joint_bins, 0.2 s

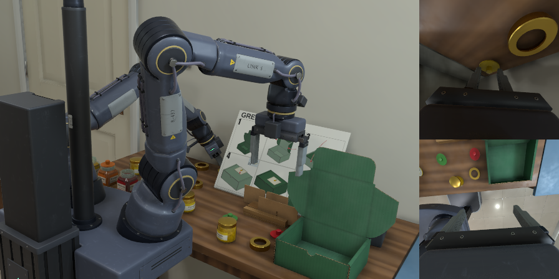R joints 15 -20 -11 114 -22 78 -22, 230 -399 292, 0 0 -100, 0 -100 0, 110. L joints -16 71 -25 60 44 34 109, 704 60 28, 38 -38 -85, 71 71 0, 36. Torso joints 540. Base. Camera -708 -857 686, 78 54 -31, 58 -81 4

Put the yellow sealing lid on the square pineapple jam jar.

128 128 128 128 128 128 128 255 128 129 128 127 128 128 129 84 128 128 128 128
